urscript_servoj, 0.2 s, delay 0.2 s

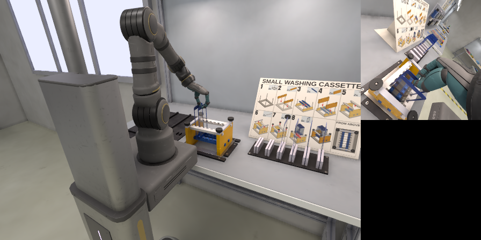R joints -15 -6 0 131 -40 66 124, 361 -23 187, 7 2 -100, 7 -100 -2, 0, tips 14 32 103, 18 45 103, 4 44 101. Torso joints 569. Base. Camera -394 -447 502, 74 54 -40, 56 -82 -8
servoj([-0.2689, -0.1048, 0.0081, 2.2910, -0.6954, 1.1469, 2.1606])
rq_move(255)
set_thumb([0.014, 0.032, 0.103])
set_index([0.018, 0.045, 0.103])
set_middle([0.004, 0.044, 0.101])
set_torso([0.569])
set_base([0.000, 0.000, 0.0000])

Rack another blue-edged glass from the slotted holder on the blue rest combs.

servoj([-0.1848, -0.1416, -0.0896, 2.2355, -0.7217, 1.1367, 1.9709])
rq_move(229)
set_thumb([0.013, 0.027, 0.103])
set_index([0.018, 0.050, 0.105])
set_middle([0.004, 0.050, 0.103])
set_base([0.000, 0.000, -0.0004])
